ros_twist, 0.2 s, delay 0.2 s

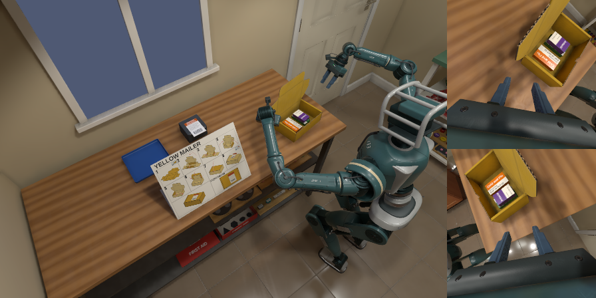R 529 -215 1022, 10 48 -87, 93 -37 -9, 45. L 555 210 1001, 21 -50 -84, -89 -45 4, 44. Base. Camera -67 1029 2095, 48 -38 -79, -67 -74 -5

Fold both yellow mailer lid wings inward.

right_twist: {linear: {x: 0.107, y: 0.019, z: 0.002}, angular: {x: 0.13, y: -0.07, z: 0.60}}
right_gripper: {position: 0.050}
left_twist: {linear: {x: 0.066, y: 0.007, z: 0.031}, angular: {x: -0.01, y: 0.06, z: -0.70}}
left_gripper: {position: 0.050}
cmd_vel: {linear: {x: 0.000, y: 0.000}, angular: {z: 0.00}}
